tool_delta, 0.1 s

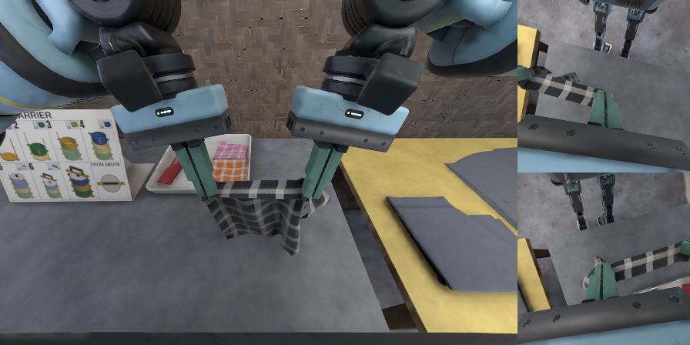R 76 190 155, -18 94 -28, -98 -17 4, 2. L -75 189 157, 18 94 -28, -98 17 -5, 2. Base. Head 0 46. Camera 1305, 0 72 70, 100 0 0

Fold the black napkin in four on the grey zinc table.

R526499510501509502499 L526505510499509498498 B500500500
